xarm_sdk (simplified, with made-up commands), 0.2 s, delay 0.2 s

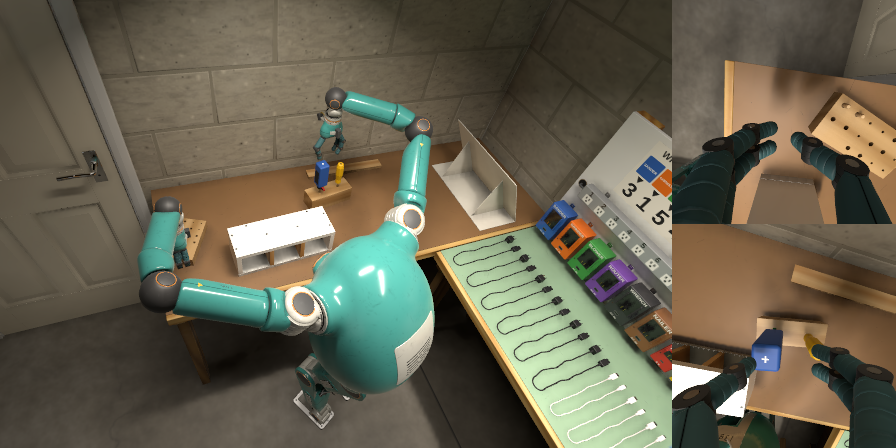R 482 -306 264, 1 0 -100, -13 -99 0, 60, tips 0 -39 145, 12 38 147, -12 38 147. L 506 319 128, -3 3 -100, 94 -34 -4, 14, tips 0 16 146, 12 -15 147, -12 -15 147. Base. Camera -257 578 1234, 38 -52 -77, -71 -69 12
right.set_servo_cartesian([481.6, -306.3, 264.0, 179.9, -0.9, -7.2])
right.set_gripper_position(405)
right.move_thumb(0.0, -39.0, 145.4)
right.move_index(11.5, 37.9, 147.0)
right.move_middle(-11.5, 38.3, 146.8)
left.set_servo_cartesian([505.6, 318.5, 127.7, -177.9, -1.3, 70.3])
left.set_gripper_position(95)
left.move_thumb(0.0, 16.1, 145.8)
left.move_index(11.5, -15.1, 147.0)
left.move_middle(-11.5, -15.3, 146.8)
base.move(0.0, 0.0, 0.0)

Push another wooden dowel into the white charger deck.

right.set_servo_cartesian([493.5, -343.0, 265.9, 179.4, -0.7, 22.4])
right.set_gripper_position(401)
right.move_thumb(0.0, -40.1, 145.4)
right.move_index(11.5, 37.0, 147.0)
right.move_middle(-11.5, 37.8, 146.8)
left.set_servo_cartesian([584.2, 308.5, 100.1, -177.6, -2.2, 41.9])
left.set_gripper_position(97)
left.move_index(11.5, -15.1, 147.1)
left.move_middle(-11.5, -14.8, 146.3)
base.move(0.1, 0.2, 0.0)
